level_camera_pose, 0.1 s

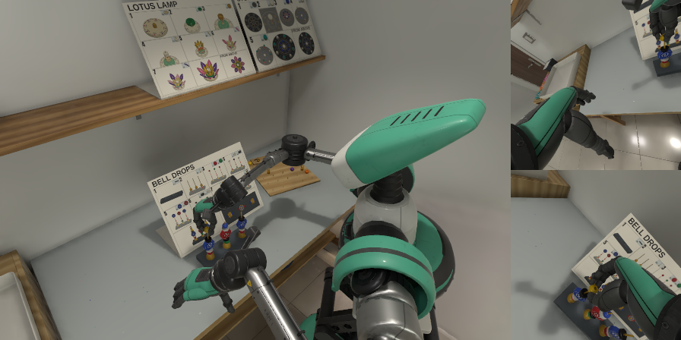R -159 717 710, -2 100 -1, -85 -1 52, 12, tips 14 32 124, 23 59 125, 6 61 126, -10 42 56, -22 42 51. L -112 652 411, 1 100 -1, 95 -1 -31, 96, tips 15 12 123, 21 -106 124, 4 -106 125, -13 -107 122, -28 -104 102. Base. Camera 883, 0 56 83, 100 0 0
R460679427498600499415499552012t500500500i500500500m500500500r500500500l500500500 L472663353501600499595499469096t500500500i500500500m500500500r500500500l500500500 B500500500

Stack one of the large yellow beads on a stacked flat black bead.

R460681428498600500415499552000t499510497i499497499m500492497r499499500
